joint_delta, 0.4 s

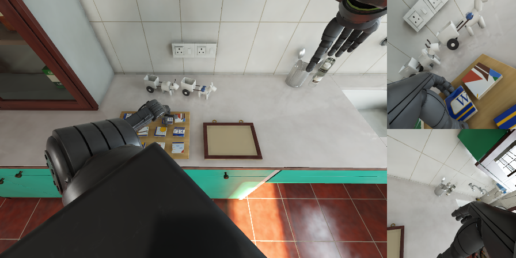R joints 137 -1 -116 79 105 -67 75, 529 93 467, 0 0 -100, 100 0 0, 81, tips 13 -10 103, 18 89 104, 3 90 105, -11 90 102, -24 88 86. L joints -27 40 18 105 15 -59 50, 357 516 22, 1 0 -100, -71 -71 -1, 57, tips 13 -5 105, 20 -75 106, 5 -74 105, -8 -34 56, -18 -33 50. Torso joints 812. Base. Head 46 55. Camera 103 54 658, 40 41 -82, 72 -70 0

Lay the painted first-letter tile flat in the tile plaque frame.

R500500500501500500500500 L496505508516507485500494t500495500i500502500m500501500r500500497l500500497 B500500500
